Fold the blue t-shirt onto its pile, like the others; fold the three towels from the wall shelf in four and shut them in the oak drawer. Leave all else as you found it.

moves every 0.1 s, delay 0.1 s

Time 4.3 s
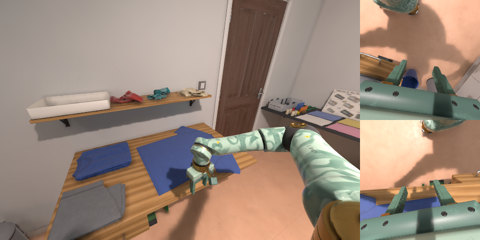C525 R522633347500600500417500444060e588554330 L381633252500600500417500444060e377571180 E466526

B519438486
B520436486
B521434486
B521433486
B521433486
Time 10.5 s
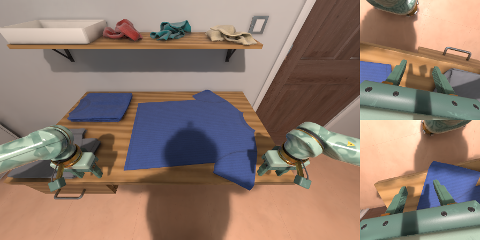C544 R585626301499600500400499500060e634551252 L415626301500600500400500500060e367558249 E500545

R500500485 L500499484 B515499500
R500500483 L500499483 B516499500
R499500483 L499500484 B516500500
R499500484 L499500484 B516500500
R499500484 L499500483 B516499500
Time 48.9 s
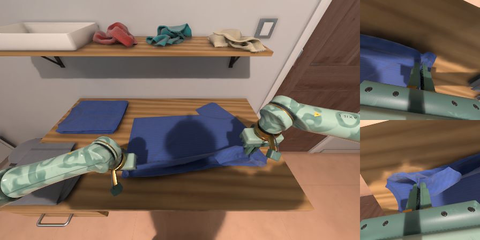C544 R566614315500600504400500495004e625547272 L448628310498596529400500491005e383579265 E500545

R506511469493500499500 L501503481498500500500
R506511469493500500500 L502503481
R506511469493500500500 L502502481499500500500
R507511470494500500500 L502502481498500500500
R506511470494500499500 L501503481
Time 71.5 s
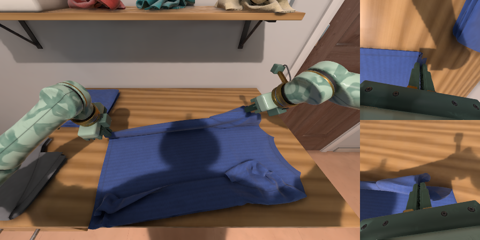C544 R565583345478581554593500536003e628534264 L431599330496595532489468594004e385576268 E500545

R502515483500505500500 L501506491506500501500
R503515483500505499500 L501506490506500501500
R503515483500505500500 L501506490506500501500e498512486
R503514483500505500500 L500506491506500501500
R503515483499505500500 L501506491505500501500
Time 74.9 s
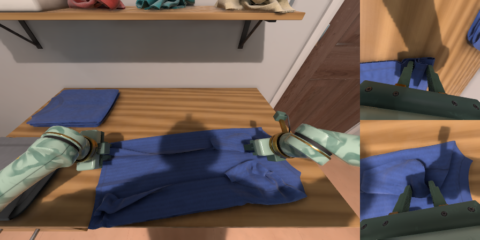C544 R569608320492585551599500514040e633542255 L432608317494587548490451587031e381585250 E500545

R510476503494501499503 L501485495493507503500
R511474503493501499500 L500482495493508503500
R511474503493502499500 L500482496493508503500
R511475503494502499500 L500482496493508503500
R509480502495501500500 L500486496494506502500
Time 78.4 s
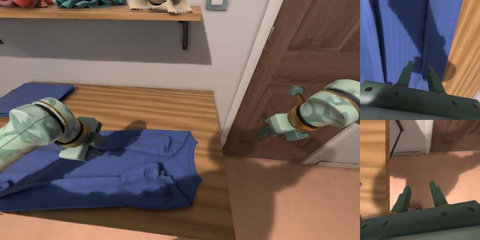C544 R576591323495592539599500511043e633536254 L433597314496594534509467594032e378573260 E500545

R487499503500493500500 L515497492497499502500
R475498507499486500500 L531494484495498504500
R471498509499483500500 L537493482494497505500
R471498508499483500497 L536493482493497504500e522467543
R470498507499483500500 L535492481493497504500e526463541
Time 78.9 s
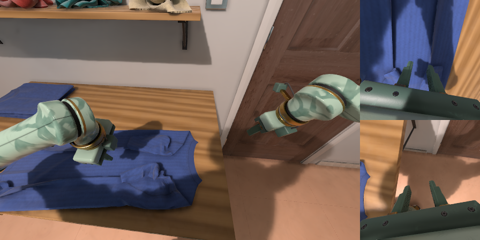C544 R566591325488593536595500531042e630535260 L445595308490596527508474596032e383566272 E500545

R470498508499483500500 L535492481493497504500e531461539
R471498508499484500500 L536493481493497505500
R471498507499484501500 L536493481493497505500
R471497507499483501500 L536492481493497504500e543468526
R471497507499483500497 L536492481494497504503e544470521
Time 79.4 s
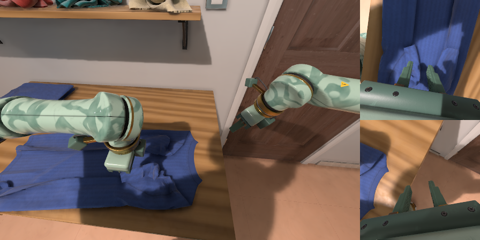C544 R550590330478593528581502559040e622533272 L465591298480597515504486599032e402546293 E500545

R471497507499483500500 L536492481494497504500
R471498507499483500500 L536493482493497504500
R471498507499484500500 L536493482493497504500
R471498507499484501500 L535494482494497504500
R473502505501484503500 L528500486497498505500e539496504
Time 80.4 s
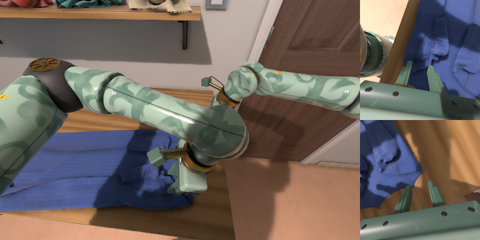C544 R520593336457590511532504595037e604537289 L495592283458591499498500600035e447531302 E500545

R475509502503485506500 L516511493500500507500
R475509502503485507500 L516511493500500507500
R475509502503484507500 L516511492500501507500
R477510502503486506500 L515512493500501507500
R486517501502491506500 L509518495500500507500e523515492
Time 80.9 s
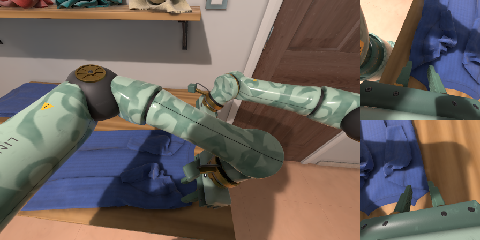C544 R506599338445584501503501600037e596545294 L504598279446584499498500600035e465532298 E500545

R495522500501497506500 L503523498500500506500
R500515499500500504500 L500515500500500503500
R501505499
L500500499
L500500499
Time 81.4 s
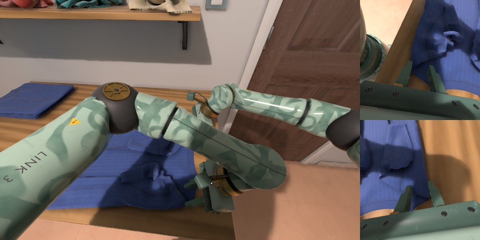C544 R504606338439579498497500600037e594552294 L505606279440580499498500600035e472538296 E500545

R500501499 L499501499
R499505496 L494505501
R499509493 L490509502
R500509494 L492509502
R500507497 L497506500
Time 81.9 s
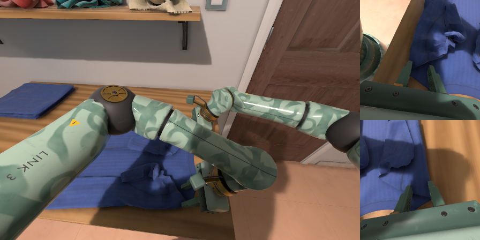C544 R504609336440580499498500600037e594554294 L503609279440580498498500600035e470540297 E500545

R500505499500500500497 L500504500500500500497
R500504500500500500496 L500505500500500500496
R500504500 L500505500501500500510
L499505500501500500503
L499505500
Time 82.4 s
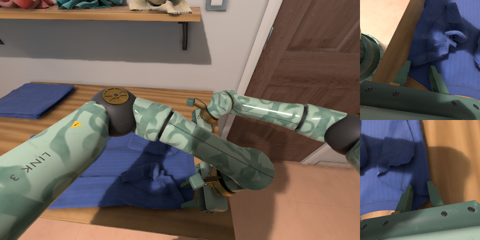C544 R504610336439579499498500600033e594555294 L503610280439579499498500600043e470542297 E500545

L499505501501500499497
R500503500500500500503
hold
hold
R500503500499500499497
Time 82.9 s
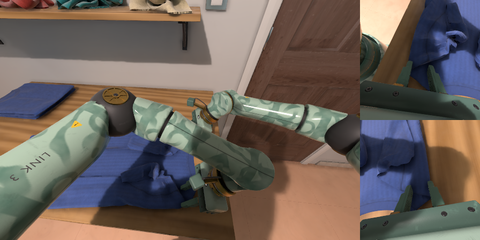C544 R504610336439579499498499600036e594555294 L503610280439580498498501600035e470541297 E500545

hold
L499503501
R500502500500500499493 L499502501501500500490
R500502499 L499502503501500500490
R500502498500500500492 L499502504501500500490
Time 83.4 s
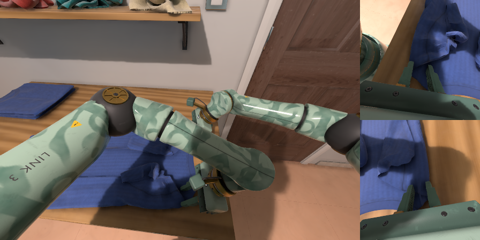C544 R504610336439579499498500600027e594555294 L503609279439579498497500600025e470541297 E500545

R500502497 L499502504
R500503497500500500493 L499502504500501499490
R500503496 L499502504500501499490
R500502496500500499494 L499502503501500500496
R500503496 L499502503
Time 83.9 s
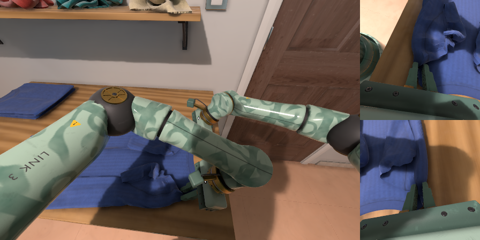C544 R504610335439579499498499600008e595555293 L503609281440580498498501600007e470541297 E500545

R500503497 L499502504
R500502497 L499502504
R501502497e501497501 L499502504
R501503497
hold
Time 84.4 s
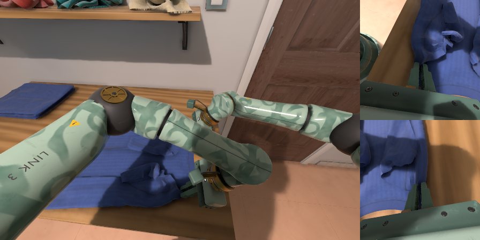C544 R504610333439579499498499600008e596554293 L503609282439579498498500600006e470541297 E500545

R500502499
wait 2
R495494499499500495500 L495494501500500495500
R490486499499500490500 L490487501500500490500e470497510
R487480499500500488500 L487482500501500488495e463496511
R488480498501500488500 L488481498501500488500
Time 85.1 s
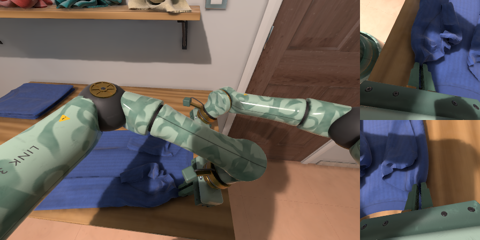C545 R502607333445583498498500600007e592550295 L500606282445584499498500600006e463540299 E500545

R489480499501500488500 L489481499500500489500
R488479500500500488500 L488481500500500489500
R488479499500500488500 L488481499500500489500
R489480499500500488500 L489481499500500489500
R488481499500500489500 L489481499500500489500
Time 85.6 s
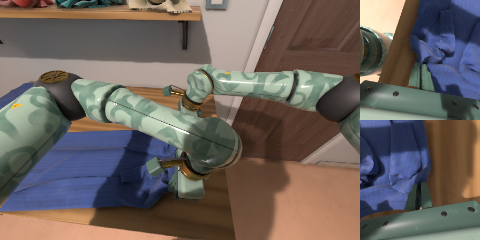C544 R496596333465594499498500600007e579535300 L494596282465594500498499600004e444536303 E500545

R488481498500500489500 L488482499500500489500
R488481499501500488500 L488482499500500489500e465504497
R488482499501500488500 L488482499500500489500
R487482499500500488500 L488482499500500489500
R488481499500500488500 L488482499500500488500
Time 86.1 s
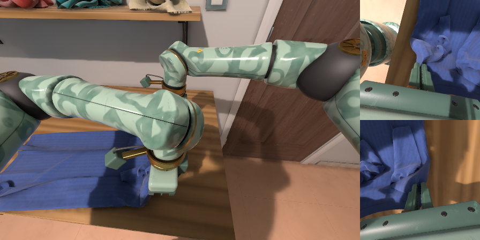C544 R489587333486599500498500600007e561523301 L488586282487599500498499600004e426537301 E500545

R488481499501500488500 L488481499500500488500
R488481499501500488500 L489481499500500488500
R488481498500500488500 L489481499500500489500
R489482498500500489500 L489483500500500490500
R493488499501500493500 L493489499500500493500
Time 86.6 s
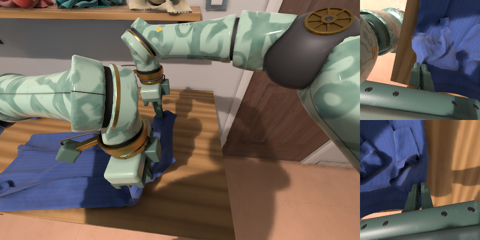C544 R483576332509600500498501600007e540515296 L481576282509600501498499600004e407538296 E500545

L498496499
hold
hold
hold
hold
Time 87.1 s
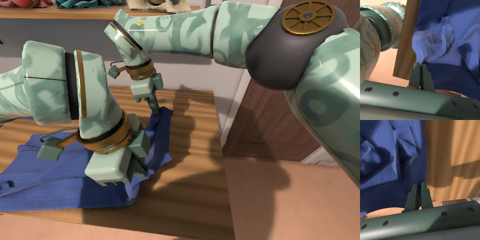C544 R481573332515599500498500600007e533514293 L479573282515599501498500600004e403539293 E500545

hold
B500504500
B500513500
B499523500
B499532500
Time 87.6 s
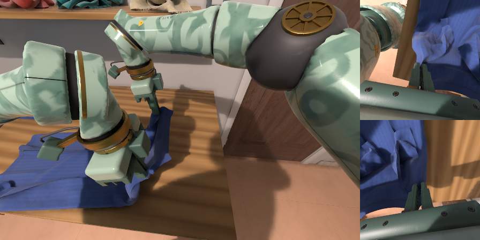C544 R481573332515599500498500600007e533514293 L479573282515599501498500600004e402539294 E500545

B499539500
B499546499
B499551499
B499555499
B499558500
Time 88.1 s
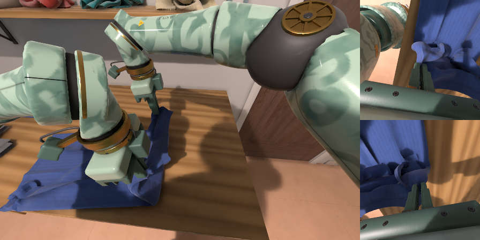C544 R481573332515599500498500600007e534514293 L479573282515599501498500600004e403539294 E500545

B499558500
B498556499
B498553499
B499548500
B499542500
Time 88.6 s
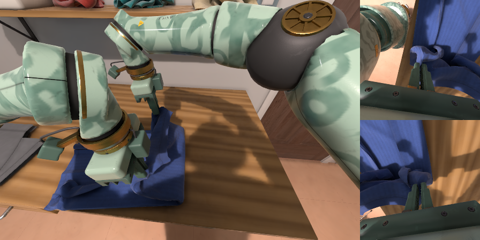C544 R481573332515599500498500600007e534514293 L479573282515599501498500600004e403540294 E500545

B499535500
B500526500
B500517500
B500508500
hold
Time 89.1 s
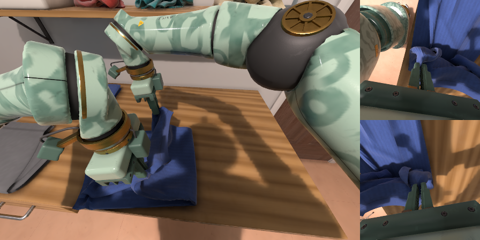C544 R481574332515599500498500600007e534514293 L480573282515599501498500600004e403540293 E500545

hold
hold
hold
hold
hold
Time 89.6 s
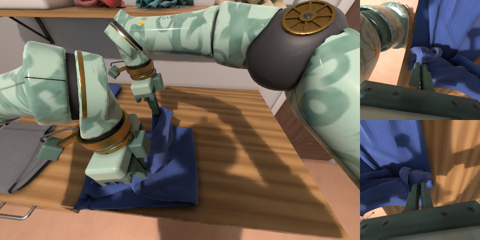C544 R481573332515599500498500600007e534514293 L479573282515599501498500600004e403539294 E500545

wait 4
R502499499 L501499499 B500501500
R503499499 L503499499 B500502500
R503499500 L503500499 B500503500
R503500499 L504500500 B500504500
R505500499 L505499500 B500505500
R506499499 L506499499 B500505500
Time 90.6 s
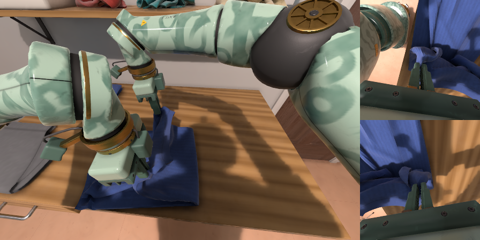C544 R482574332515599500498500600007e535513293 L481573282515599501498500600004e404539294 E500545

R507499500 L506499499 B500506501
R508499499 L507499499 B500507501
R508499499 L508500499 B500508500
R509499500 L509500500 B500509500
R510499500 L510499499 B500510500
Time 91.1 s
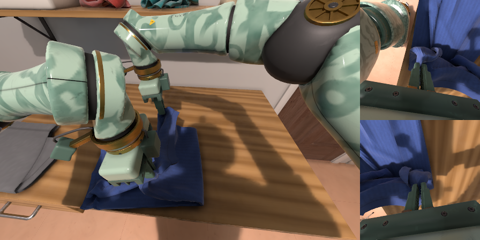C544 R486573332515599500498500600007e540512294 L484573282515599501498500600004e408539296 E500545

R510499499 L510499499 B501511501
R511499498 L511499499 B501511501
R513500500 L512500500 B500511500
R514500500 L513500499 B500512500
R514499499500501500500 L514499499 B500513501
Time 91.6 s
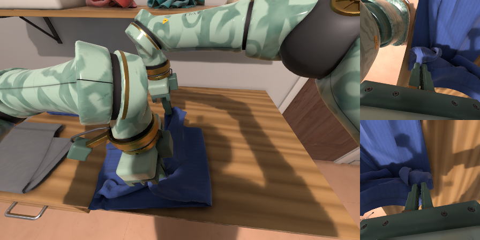C545 R492574332515599500498500600007e546511295 L490573282515599501498500600004e414537298 E500545

R513499499 L513499499e515503505 B500514501
R514499499 L514499499500501500500 B500515501
R515499499 L515500499 B500515500
R516499499 L515500499 B500515500
R516499499 L516499499 B501515501
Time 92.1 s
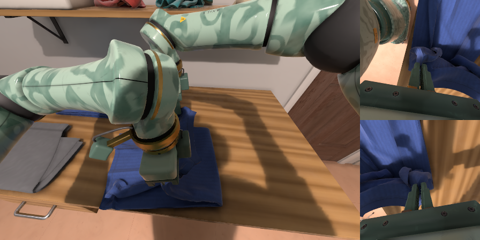C544 R500573332515599500499500600007e554509296 L498573282515599500499500600004e423537301 E500545

R516499499 L516499499 B501516501
R517500499 L516499499 B500517501
R517500499 L516499499 B500516501
R517499499 L517499498 B500516501
R518499499 L518500499 B500517501
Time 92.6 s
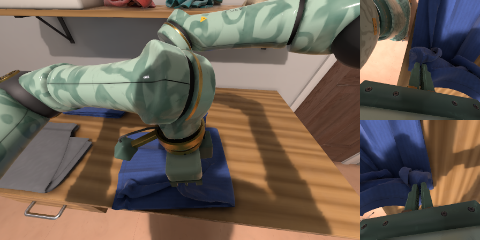C544 R509573332515599500499500600007e563508296 L507573282515599501499500600004e432536302 E500545

R517499499 L517500499e518504501 B500518500
R517499499 L517499499 B501518500
R518499499 L517499499 B501517501
R519500499500501500500 L518500499 B500517501
R518500499 L517499499 B500517501
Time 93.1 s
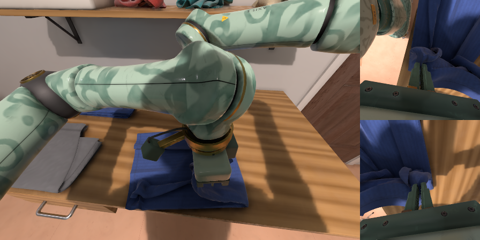C544 R519573332515599500499500600007e572507294 L516573281515599500499500600004e442536303 E500545

R517499499 L517499498501501499500 B500517501
R517499499 L517500499 B500517501
R517499499 L517500499 B500517501
R517499498 L516499499500500500500 B501517501
R516499498 L516499499e517503497 B501516500
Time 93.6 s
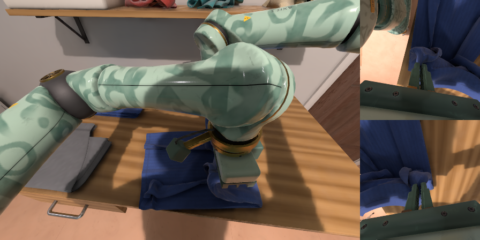C544 R528573332515599500500500600007e580506292 L526573281515599501499499600004e450536302 E500545

R516500499 L516499499 B500515500
R517499499 L516500498 B500515501
R515499499 L515499498 B500515501
R514499500 L514499499 B500515501
R514499499500501499500 L514500499 B500515501
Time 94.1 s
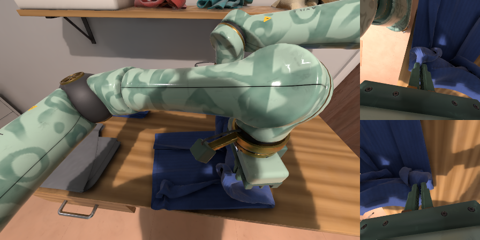C544 R537574331514599500500500600007e587506290 L534573281515599501499499600004e459536300 E500545

R514499498 L513500499 B501514500
R513500499 L513499499 B501513500
R513500499 L513499499500501500500 B500512501
R512499499 L512499499 B500511501
R511498498 L510499498 B500511500
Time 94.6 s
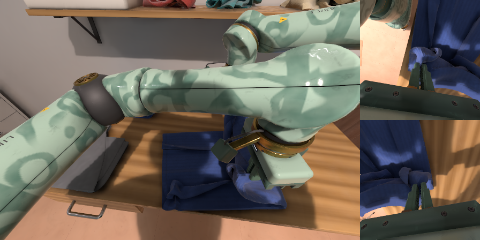C545 R545574331515599500501500600007e593506287 L542573281515599500500500600004e466536298 E500545

R511499499 L510500499 B500510500
R509500500 L509500499 B500510501
R509499499 L509499499 B500509501
R508499499 L507499499e508504497 B500508500
R507499499 L507499499 B500507500
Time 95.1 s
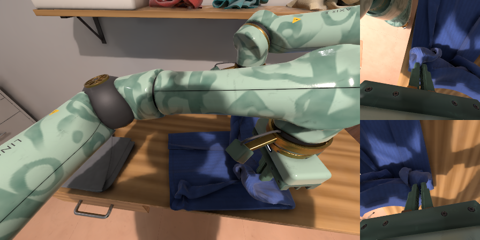C544 R550574331515599500501500600007e597506285 L547573281515599500500499600004e471536296 E500545

R506500499 L507500499 B500506500
R505499499 L505499500 B500505500
R505499499 L504499499 B500505500
R504500499 L503499499 B500504500
R502500500 L502500499 B500503500
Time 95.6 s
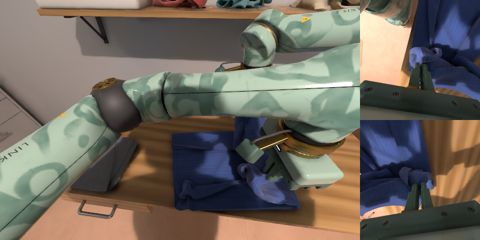C544 R553573331515599500501500600007e599506284 L550573280515599500500499600004e474537295 E500545

R501499500 L502500500
R501499499
hold
hold
hold
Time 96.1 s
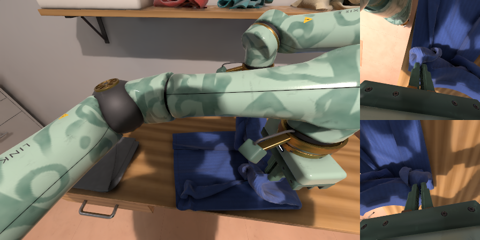C544 R554573331515599500501500600007e600506283 L551573280515599501500499600004e475537295 E500545

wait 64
R493505499500500496500 L494505499500500496500
R487510499500500491500 L488510499500500491500
R483512500500500489500 L484512499499500489500
R484511500500499489500 L484511498499500489500
R485511499500499490500 L486511498500500490500
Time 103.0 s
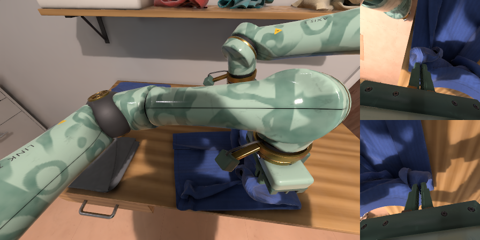C545 R549578330528596500500500600007e592506287 L546578280528596500500500600004e467544298 E500545

R485511500501500490500 L485511499500500490500
R485511500501500490500 L485511499499500490500
R485511500500500490500 L485511499499500490500
R484511499500499490500 L486511498500500490500e473536493
R484511499500499490500 L485512498500499490500
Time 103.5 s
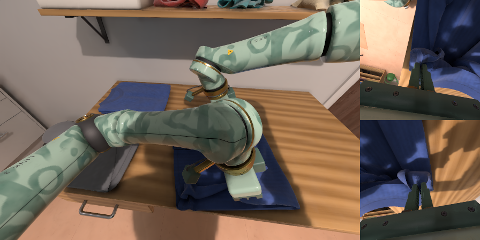C544 R541584331546589500500500600007e574507294 L538584280546589500500500600004e450560299 E500545

R484512499500500490500 L485512499500499490500
R484513499500500491500 L485513500500500491500
R484513499500500491500 L484513499500500492500
R484513500501500492500 L484513499500500492500
R484513499501500492500 L484513499500500491500
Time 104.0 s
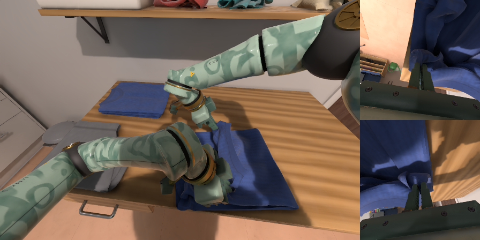C544 R532591331561579500500500600007e555512297 L530591280561580500499500600004e435579292 E500545

R484513499500499491500e469520501 L485513499500500491500
R484513500500500491500e471525501 L484513499500500491500
R484513500500500491500e472526499 L484513499500500491500
R503496499500499502500e506494500 L500499500500500500500
R510492499
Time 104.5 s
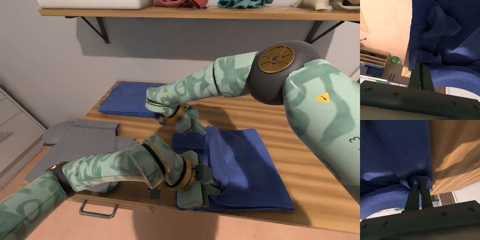C544 R524598331572569500499500600007e539523298 L525595280568573501499500600004e424589283 E500545

hold
hold
hold
hold
hold
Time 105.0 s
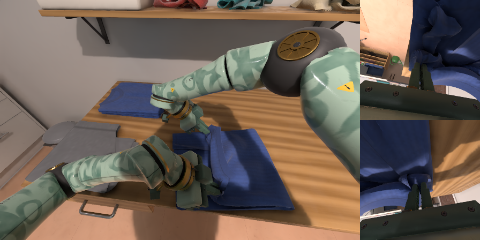C544 R527596331568573501499500600007e543520298 L525596280568573500499500600004e423590283 E500545

hold
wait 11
Le498495505
Le492482514
Le489469519
Le489464520
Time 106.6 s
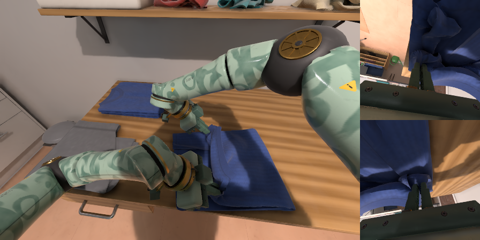C545 R527596330568573501499500600007e544519298 L525595280568573501499500600004e422586285 E500545

Le490463518
Le492462517
Le495461515
Le497465512
L499500500
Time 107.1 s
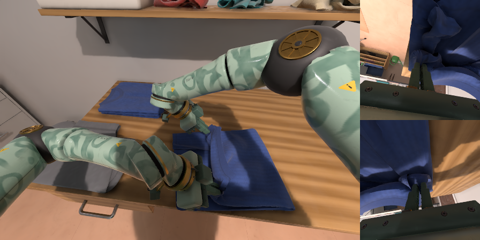C544 R527596331568573501499500600007e543519298 L525595280568573501499500600004e418566295 E500545

L499500500
hold
hold
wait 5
R500499500500500499500
R500498500500500495500 L500499499500500496500
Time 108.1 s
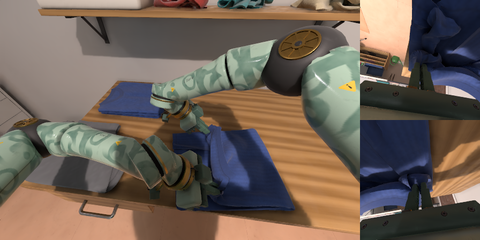C544 R527596331568573501499500600007e543519298 L525596280568573500499500600004e417561296 E500545

R499498499500500491500e485510499 L499498499500500491500
R498498499500501489500 L498498499501500489500
R498498500500501489500e482512496 L498498499501500489500
R499497500500500489500 L499497499500500489500
R499497499500500490500e485513497 L499498499500500490500
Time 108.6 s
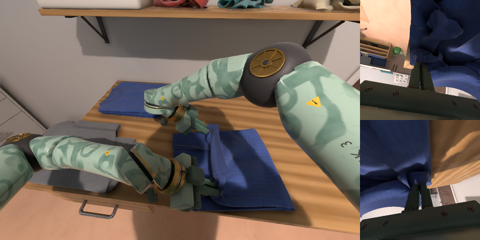C544 R526595331580560500500500600007e536524297 L524595280579561501499500600004e410569291 E500545

R499498499501500494500 L499499499500500493500
hold
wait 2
R500500500
hold
hold
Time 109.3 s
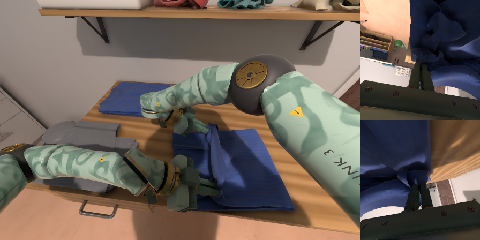C544 R526595331584554500500500600007e532527296 L524595280584554501499500600004e406573287 E500545

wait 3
R500499499500500496500 L500499499500500496500
R500499499500500492500 L500499499500500493500
R499499500500500491500e486513496 L499499499500500491500
R499498500500500491500e490516497 L499498499500500491500
R499497500499499490500e493519498 L499498500500500491500
